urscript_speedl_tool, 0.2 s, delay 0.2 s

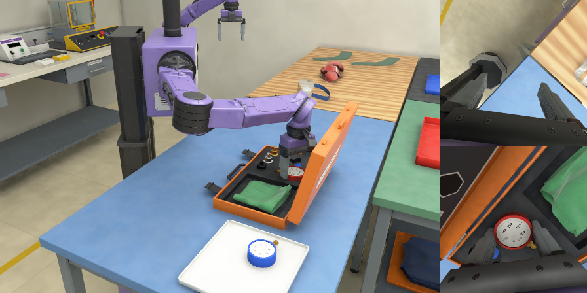R 226 601 1037, 0 100 0, -91 0 -42, 66. L 50 351 1834, 0 100 0, 100 0 3, 94. Base. Camera 643, 0 45 90, 100 0 0

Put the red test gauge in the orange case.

speedl(in_tool([0.001, -0.001, 0.004, 0.00, 0.00, 0.00]), a=5) # right
rq_move(35) # right
speedl(in_tool([0.000, 0.000, 0.000, 0.00, 0.00, 0.00]), a=5) # left
rq_move(0) # left
set_base([0.000, 0.000, 0.00])
